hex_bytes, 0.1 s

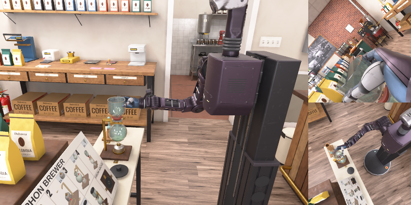R -178 400 999, -69 -6 -72, -72 0 69, 81, tips 12 -10 103, 18 87 105, 3 86 105, -10 86 102, -24 88 85. Base. Camera 706, 1 37 93, 100 -2 0

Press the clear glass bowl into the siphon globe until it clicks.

7D78017FB800800800256800800800800800800800800800800800800800800800800800800
